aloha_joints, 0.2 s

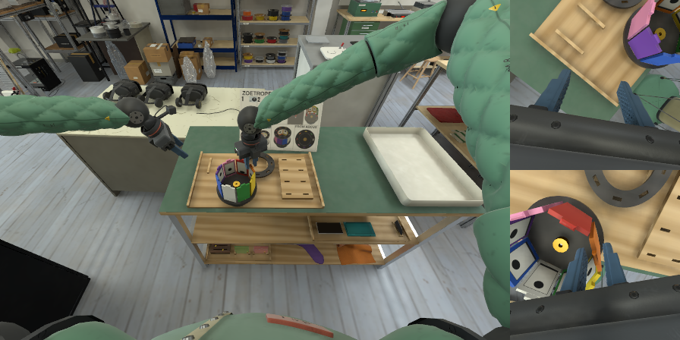R joints 107 19 -127 110 -87 54 57, 680 23 171, 3 2 -100, 46 -89 0, 22. L joints 105 64 -122 118 -87 44 -13, 704 287 228, 21 -40 -89, -88 -47 0, 64. Torso joints 886. Base. Head 0 48. Camera 146 5 742, 66 0 -75, 1 -100 0
[1.838, 1.123, -2.128, 2.058, -1.519, 0.772, -0.227, 0.58, 1.865, 0.332, -2.220, 1.911, -1.510, 0.945, 1.000, 0.20, 0.886, 0.000, 0.000, 0.000, 0.007, 0.837]

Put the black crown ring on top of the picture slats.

[1.839, 1.123, -2.128, 2.058, -1.518, 0.773, -0.227, 0.58, 1.908, 0.362, -2.194, 1.911, -1.467, 0.962, 0.919, 0.20, 0.885, 0.000, 0.000, 0.000, 0.006, 0.835]
